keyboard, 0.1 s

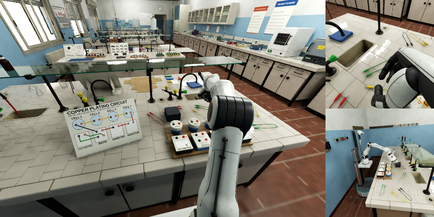R 300 508 842, -36 84 41, 87 14 47, 6, tips 24 47 155, 25 87 157, 9 61 105, -14 57 94, -30 55 84. Base. Camera 1599, 0 59 81, 100 0 0

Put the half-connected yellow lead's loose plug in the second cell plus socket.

> d5 f24 w11 k1 q2 l2
